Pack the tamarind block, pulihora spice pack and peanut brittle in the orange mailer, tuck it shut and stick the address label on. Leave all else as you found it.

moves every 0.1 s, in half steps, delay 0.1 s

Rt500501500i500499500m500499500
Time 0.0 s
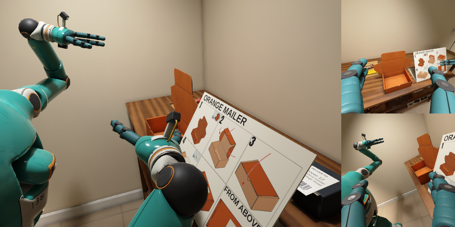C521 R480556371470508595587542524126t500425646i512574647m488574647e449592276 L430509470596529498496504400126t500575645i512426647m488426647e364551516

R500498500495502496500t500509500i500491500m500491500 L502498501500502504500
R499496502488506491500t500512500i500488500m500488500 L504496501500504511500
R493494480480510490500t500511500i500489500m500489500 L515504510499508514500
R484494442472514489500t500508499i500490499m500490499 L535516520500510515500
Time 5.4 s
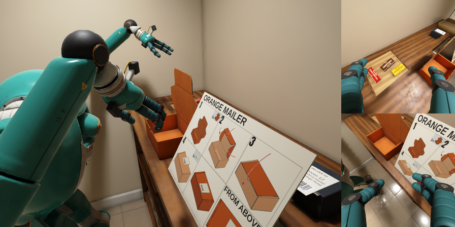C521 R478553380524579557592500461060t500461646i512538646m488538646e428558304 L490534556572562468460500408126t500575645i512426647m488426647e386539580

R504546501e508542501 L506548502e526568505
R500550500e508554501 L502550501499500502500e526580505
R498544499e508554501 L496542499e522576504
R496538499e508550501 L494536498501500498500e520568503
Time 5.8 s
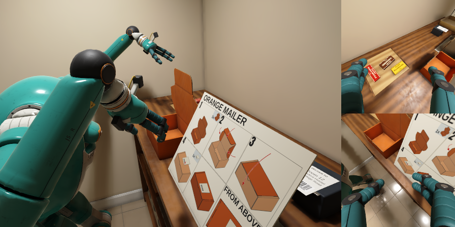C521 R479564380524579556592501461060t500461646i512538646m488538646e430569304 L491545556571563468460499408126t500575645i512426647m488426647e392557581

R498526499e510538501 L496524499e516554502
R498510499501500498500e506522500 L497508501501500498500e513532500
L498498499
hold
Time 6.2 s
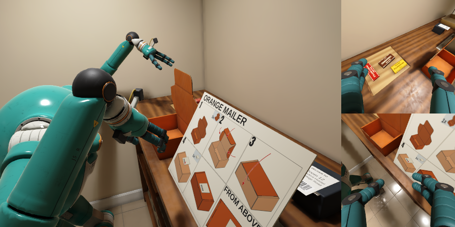C521 R479568380524579557592500461060t500461646i512538646m488538646e431575305 L490549556572562468460500408126t500575645i512426647m488426647e394564581

hold
hold
hold
E497488
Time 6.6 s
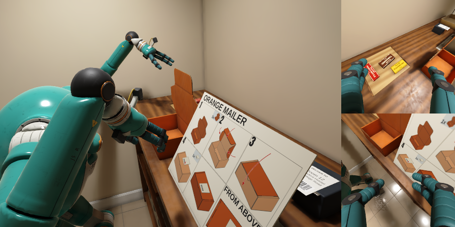C521 R478568380525579557592500461060t500461646i512538646m488538646e431574305 L490549556572562468460500408126t500575645i512426647m488426647e394564581

E491461
E483429
E477406
E476401
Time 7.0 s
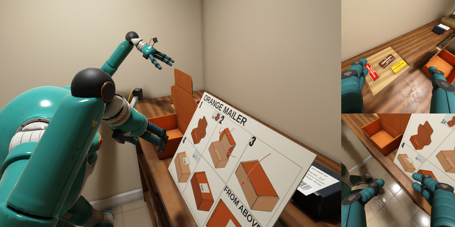C521 R478568380524579557592500461060t500461646i512538646m488538646e431575305 L490549556572562468460500408126t500575645i512426647m488426647e394564581

E480417
E488448
hold
hold
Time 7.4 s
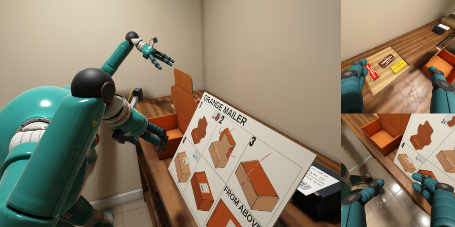C521 R478568380524579557592500461060t500461646i512538646m488538646e431575305 L490549556572562468460500408126t500575645i512426647m488426647e394564581

hold
hold
hold
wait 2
Le508508502
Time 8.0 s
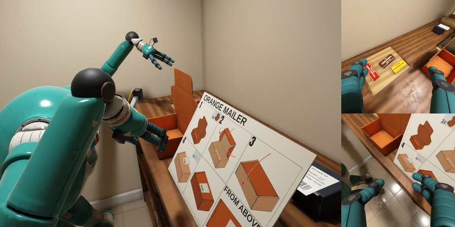C521 R478568380524579557592500461060t500461646i512538646m488538646e431575305 L490549556572562468460500408126t500575645i512426647m488426647e394564581

Le515516499
Le523524499
L506506501500498500500
L520526504500490502500
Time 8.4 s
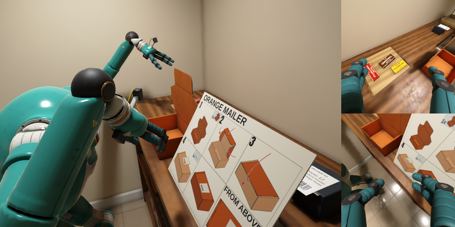C521 R478568380524579557592500460060t500461646i512538646m488538646e431575305 L491550556572562468460499408126t500575645i512426647m488426647e398568581

L533544507497480505500
L547562508496472509500e504500499
L558568508497470512500
L561570509501472515500
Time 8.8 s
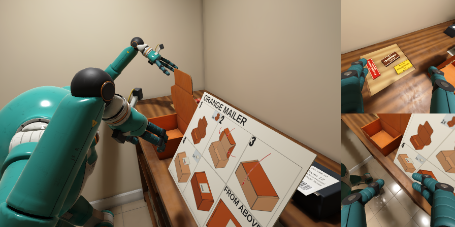C521 R478568380525579557592500461060t500461646i512538646m488538646e431574305 L499560558573565479476496403126t500575645i512426647m488426647e398568581

L561572511504472517500e538482494
L562560505502474517500e570508489
L568556498501476516500e583522483
L571552495500474518500e591522475
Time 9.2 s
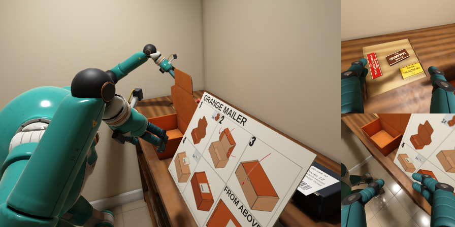C521 R478568380524579557592500460060t500461646i512538646m488538646e431575305 L514576560565576496499496400126t500575645i512426647m488426647e412567579

L569552492498472518500e591520469
L566548490499470516500e586514463
L559548490501468516500
L551542491503468515500
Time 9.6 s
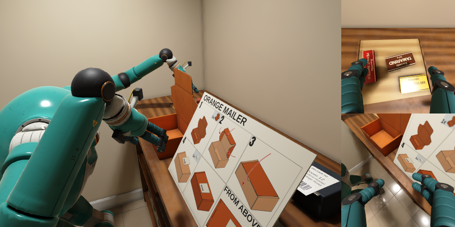C521 R478568380524579557592500461060t500461646i512538646m488538646e431574305 L528587559554584509522496402126t500575645i512426647m488426647e431570570

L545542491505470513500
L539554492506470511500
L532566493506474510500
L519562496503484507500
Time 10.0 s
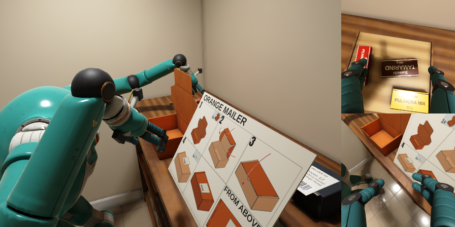C521 R478568380524579557592500460060t500461646i512538646m488538646e431575305 L537599557542588523543503410126t500575645i512426647m488426647e444573561

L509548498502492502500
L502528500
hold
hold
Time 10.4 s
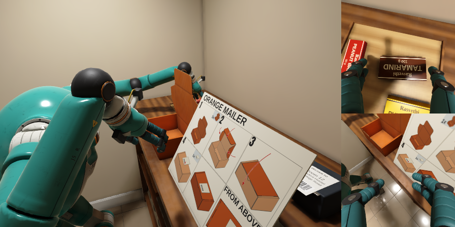C521 R478568380524579557592500461060t500461646i512538646m488538646e431575305 L538606557540588525546504411126t500575645i512426647m488426647e445576560

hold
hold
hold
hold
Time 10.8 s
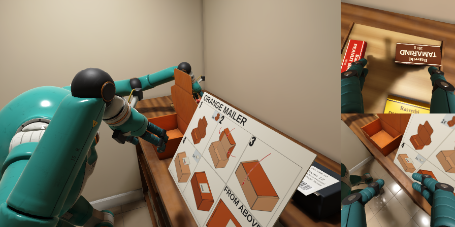C521 R478568380524579557592500461060t500461646i512538646m488538646e431575305 L538606557540588525546504411126t500575645i512426647m488426647e445576560

L521500490
L537500479
R500500500 L528498484500502500500
L510500494
